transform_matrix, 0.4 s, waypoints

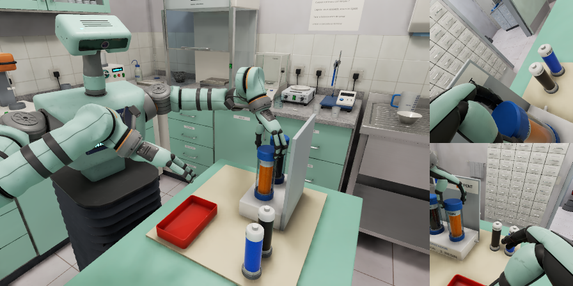R 477 -34 216, -6 60 -80, 100 10 0, 81, tips 13 -10 103, 18 89 104, 3 90 105. L 593 201 216, 0 0 -100, -98 21 0, 52, tips 13 -7 104, 18 -72 105, 4 -72 105. Base. Camera 903 -377 536, -60 68 -42, 75 66 0
right matrix: -0.078 0.995 -0.062 0.477 0.795 0.099 0.599 -0.034 0.602 -0.003 -0.799 0.216; gripper: 0.081; thumb: 0.013 -0.010 0.103; index: 0.018 0.089 0.104; middle: 0.003 0.090 0.105
left matrix: -0.208 -0.978 -0.003 0.593 -0.978 0.208 0.001 0.201 0.000 0.003 -1.000 0.216; gripper: 0.052; thumb: 0.013 -0.007 0.104; index: 0.018 -0.072 0.105; middle: 0.004 -0.072 0.105
base: 0.000 0.000 0.000

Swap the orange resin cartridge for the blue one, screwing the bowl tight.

right matrix: -0.078 0.995 -0.062 0.477 0.795 0.099 0.599 -0.034 0.602 -0.003 -0.798 0.216
left matrix: 0.450 -0.893 0.000 0.594 -0.893 -0.450 -0.001 0.201 0.001 0.000 -1.000 0.216; gripper: 0.038; thumb: 0.013 -0.009 0.104; index: 0.018 -0.070 0.105; middle: 0.004 -0.071 0.105
